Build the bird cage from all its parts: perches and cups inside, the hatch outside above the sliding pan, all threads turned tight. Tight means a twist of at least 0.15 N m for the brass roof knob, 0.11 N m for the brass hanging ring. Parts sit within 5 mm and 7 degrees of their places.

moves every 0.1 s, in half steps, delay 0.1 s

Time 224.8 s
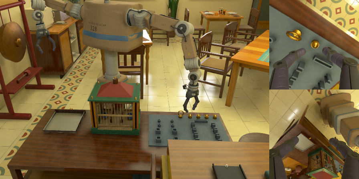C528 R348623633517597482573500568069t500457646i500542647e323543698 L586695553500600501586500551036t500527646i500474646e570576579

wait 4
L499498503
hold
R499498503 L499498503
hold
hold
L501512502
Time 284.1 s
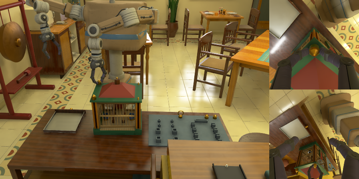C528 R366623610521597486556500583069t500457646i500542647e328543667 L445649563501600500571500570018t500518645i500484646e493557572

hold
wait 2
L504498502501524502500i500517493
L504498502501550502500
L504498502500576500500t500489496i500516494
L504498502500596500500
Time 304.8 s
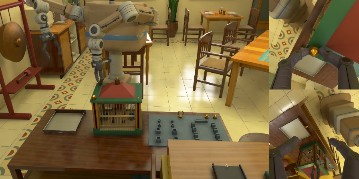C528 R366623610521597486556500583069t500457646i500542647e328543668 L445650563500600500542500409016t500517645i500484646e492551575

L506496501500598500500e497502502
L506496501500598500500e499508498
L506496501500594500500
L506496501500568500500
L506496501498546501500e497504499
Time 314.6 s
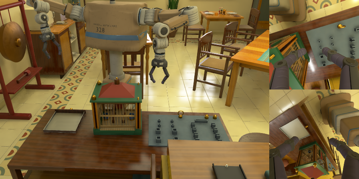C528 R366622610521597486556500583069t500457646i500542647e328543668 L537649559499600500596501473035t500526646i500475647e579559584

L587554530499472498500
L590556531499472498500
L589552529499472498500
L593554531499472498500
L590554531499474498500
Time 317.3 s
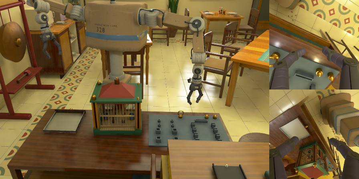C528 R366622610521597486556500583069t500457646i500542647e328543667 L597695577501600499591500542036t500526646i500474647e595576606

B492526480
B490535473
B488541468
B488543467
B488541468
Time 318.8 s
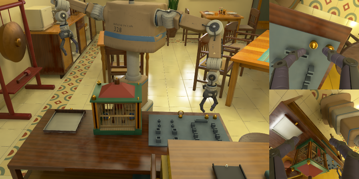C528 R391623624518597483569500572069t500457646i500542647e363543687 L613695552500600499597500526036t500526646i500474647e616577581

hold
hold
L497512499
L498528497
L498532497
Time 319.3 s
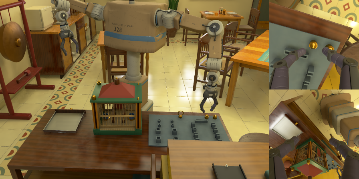C528 R391622624518597483569500572069t500457646i500542647e363543687 L613696552500600500597500526036t500526646i500474647e615577580

L497530499
L499526503
L500522504
L499510503
hold
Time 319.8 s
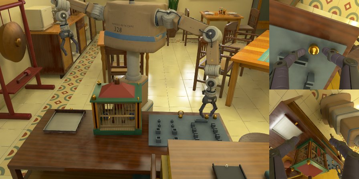C528 R392622624518597483569500572069t500457646i500542647e363543687 L613705551500600500597500526036t500526646i500474647e610583576

hold
Lt500495500i500505500
hold
Lt500495500i500505500
Lt500495500i500505500
Lt500495500i500505500
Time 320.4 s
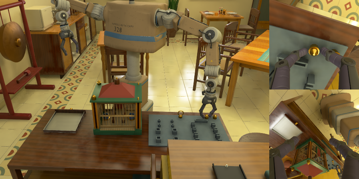C528 R391622624518597483569500572069t500457646i500542647e363543687 L613705551500600500597500526027t500521646i500478647e610584576

Lt500495500i500505500
Lt500499500i500502500
Lt500495498i500509497
Lt500490496i500516493
Lt500487494i500520491
Lt500488495i500519492
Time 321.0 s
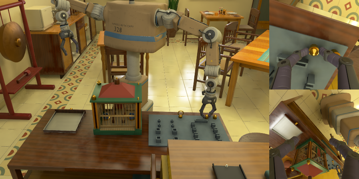C528 R391622624518597483569500572069t500457646i500542647e363543687 L613705551500600499597500526018t500517646i500482647e610584576

Lt500487495
hold
hold
L499470503
L498440501500496500500
L494416502500488500500
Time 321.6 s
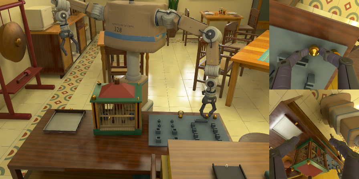C528 R391622624518597483569500572069t500457646i500542647e363543687 L613703551500600499597500526017t500517646i500483646e611582577

L482406497500480500500
L455414488501474502500
L427432478503472501500
L411444471502472499500
L408450470500474500500
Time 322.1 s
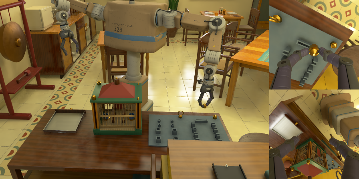C528 R392622624518597483569500572069t500457646i500542647e363543687 L604682548500600499590500543017t500517646i500483646e618573584

L406450471500476500500
L409452475501476502500
L407450473501474502500
L406450471500474500500
L406452471502474499500
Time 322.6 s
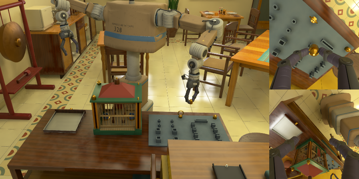C528 R391622624518597483569500572069t500457646i500542647e363543687 L579670540500600500578500563017t500517646i500483646e611573574

L409452472502474499500
L409452472500474500500e433482445
L407452473500476500500e426464450
Re501500497 L410452474500476500500e420456451
L409450472500474500500e417450458
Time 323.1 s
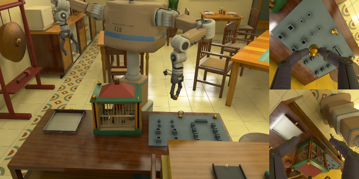C528 R391622624518597483569500572069t500457646i500542647e363543687 L554657531500600500561500580017t500517646i500483646e594569560

L406450471501474502500e409448465
L409452472500474500500e405452472
L406460471498474501500e399464478
L405470472498474501500e395484483
L404484475500476500500e389498489
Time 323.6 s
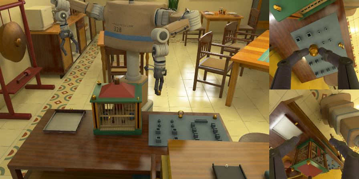C528 R391623624518597483569500572069t500457646i500542647e363543687 L529645523500600500539500592017t500517646i500483646e570557551

L409496479500476500500
L428502484498482501500
L450504489498488501500
L479502497498494501500
hold
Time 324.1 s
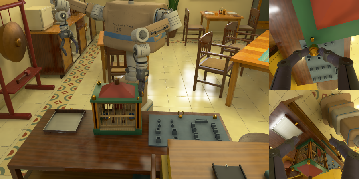C528 R391623624518597483569500572069t500457646i500542647e363543688 L507644517501600501522499598017t500517646i500483646e546558550

L504498502
hold
hold
hold
hold
L507498503
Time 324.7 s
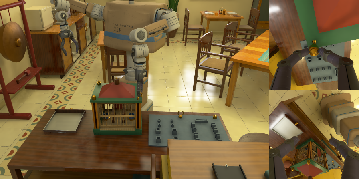C528 R391623624518597483569500572069t500457646i500542647e363543688 L506645516500600500521500598017t500517646i500483646e545559551

hold
L507498503
hold
hold
hold
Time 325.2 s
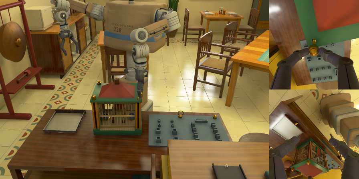C528 R391623624518597483569500572069t500457646i500542647e363543688 L507645516500600500521500598017t500517646i500483646e545559550

L500498504
L499498506
L494498506
L494500506
L494500506
L494500506
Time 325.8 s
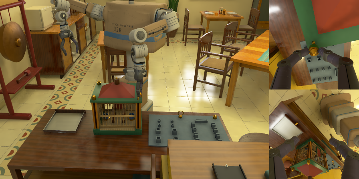C528 R391623624518597483569500572069t500457646i500542647e363543688 L505645517500600500521500598017t500517646i500483646e544559551

L496502505
L498504504
L500506504
L502508503
L504508502
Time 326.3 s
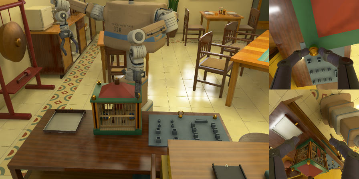C528 R391623624518597483569500572069t500457646i500542647e363543688 L504647517500600500521500598017t500517646i500483646e543560551

L504508502
L504508502
L504508502
L504504502
L504496502
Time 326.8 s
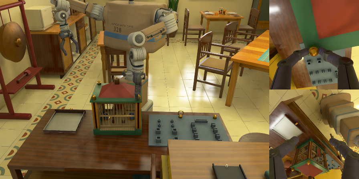C528 R391623624518597483569500572069t500457646i500542647e363543688 L504649517500600500521500598017t500517646i500483646e542562551

hold
hold
hold
hold
hold
L504498502500522500500i500517494
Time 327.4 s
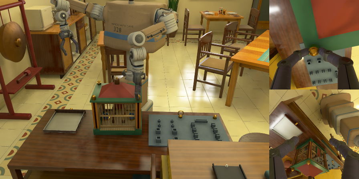C528 R391623624518597483569500572069t500457646i500542647e363543688 L504649517500600500521500598017t500517646i500483646e542561551

L504498502500548500500
L502498503500576500500t500488495
L503498505500596500500i500517494
L503498505501604502500t500489496i500516494
L505498504501608502500
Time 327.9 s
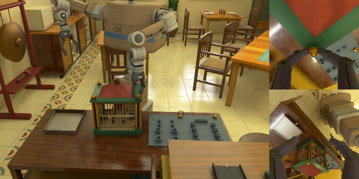C528 R391623624518597483569500572069t500457646i500542647e363543688 L504649517501600500567500574018t500517645i500482646e542559551

L504498502500610500500
L504498502500606500500e488496503
L505498504500608500500e491506501
L505498504500608500500
L505498504500608500500e491504501
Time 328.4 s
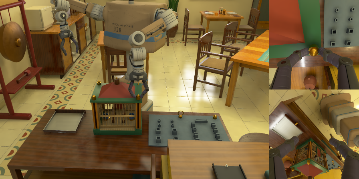C528 R391623624518597483569500572069t500457646i500542647e363543688 L504649517500600500599500483018t500517646i500482646e542557551

L503498505500608500500
L503498505500608500500e493508500
L505498504500608500500
L505498504500608500500e491506501
L502498503500606500500e491508501
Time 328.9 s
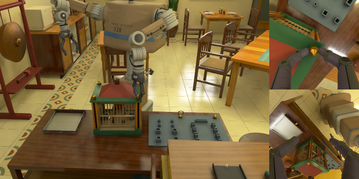C528 R391623624518597483569500572069t500457646i500542647e363543688 L504649517500600500537500407018t500517646i500483646e542557551

L504498502500608500500e493510500
L504498502500610500500
L504498502500608500500e491506501
L504498502500606500500
L504498502500608500500e489502502
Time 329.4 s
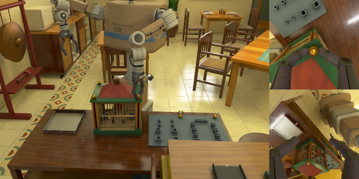C528 R391623624518597483569500572069t500457646i500542647e363543688 L504649517500600500441500419018t500517646i500483646e542557551

L504498502500612500500e491504501
L504498502500608500500e491506501
L504498502500610500500e491506501
L504498502500608500500
L504500502501604502500t500492497i500512496e491504501
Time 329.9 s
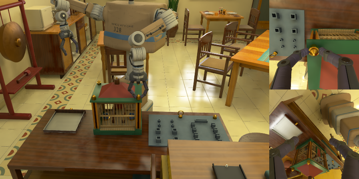C528 R391623624518597483569500572069t500457646i500542647e363543688 L504649517501600500400501507018t500517646i500483646e542557551

L504498502501586502500t500497499i500504499
L504498502500562500500t500501500i500499500
L504498502500534500500t500503500i500497500
L503498501500506500500t500505500i500495500
L503498501500478500500t500507500i500493500
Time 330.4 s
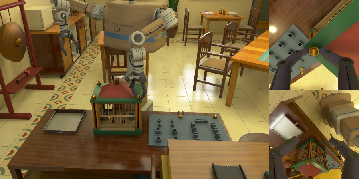C528 R391623624518597483569500572069t500457646i500542647e363543688 L504649517500600500427500568022t500519646i500481647e541556552

L502498503500452500500i500495500
L504498502498424501500i500498500
L504498502498400501500
L505498504500388500500
L505498504500388500500
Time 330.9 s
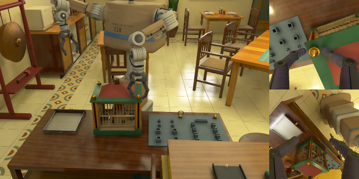C528 R391623624518597483569500572069t500457646i500542647e363543688 L504649517500600500402500521034t500526646i500475647e542559551

L504498502500388500500e491514501
L502498503500390500500
L502496503500388500500e488504503
L502498503500388500500e488496503
L502498503500390500500
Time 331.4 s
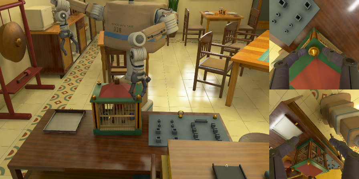C528 R391623624518597483569500572069t500457646i500542647e363543688 L504649517500600500433500426034t500526646i500475647e543562550

L504498502500386500500e489504502
L504498502500390500500
L502498503500390500500e494498502
L505500504500388500500
L504496502500388500500e494502502
